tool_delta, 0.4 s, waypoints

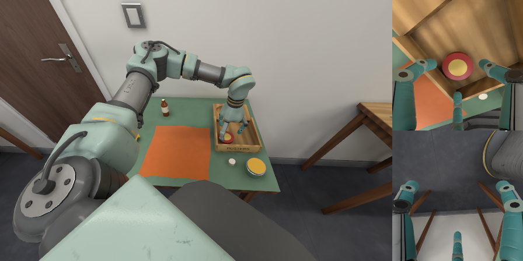R 560 343 -19, 0 100 0, -80 0 60, 142, tips 0 -82 147, 71 41 147, -71 41 147. L 141 460 424, -1 100 0, 100 1 -8, 85, tips 0 51 146, 44 -25 147, -44 -25 147. Base. Head 37 47. Camera 521, 0 73 68, 100 0 0

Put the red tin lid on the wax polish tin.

L499501536499500499501t500500500i500500500m500500500 B500500500
